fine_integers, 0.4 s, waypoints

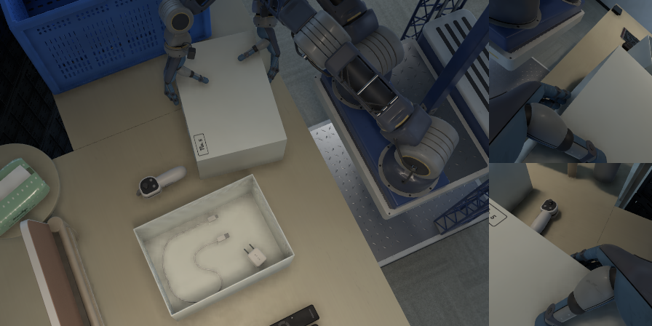R 646 -283 142, -39 53 -75, 89 2 -45, 81, tips 13 -11 103, 18 89 104, 3 90 105, -11 90 102. L 459 -276 136, 84 42 -35, 55 -65 52, 81, tips 14 11 103, 18 -89 104, 3 -90 105, -11 -90 102. Camera 815 407 1550, -15 -30 -94, -91 41 1
64624,-28293,14176,-18077,-16107,-840,8060,1297,-1076,10318,1775,8900,10427,330,8963,10528,-1055,8991,10218,45869,-27555,13632,21823,12771,17412,8060,1353,1075,10322,1772,-8900,10427,336,-8955,10524,-1054,-9013,10209

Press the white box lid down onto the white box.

63508,-28147,14150,-18088,-16108,-837,7641,1251,-1032,10330,1776,8896,10428,329,8961,10529,-1056,8988,10219,47020,-27664,13589,21834,12742,17406,8060,1259,1026,10333,1776,-8897,10428,336,-8946,10526,-1058,-9014,10208
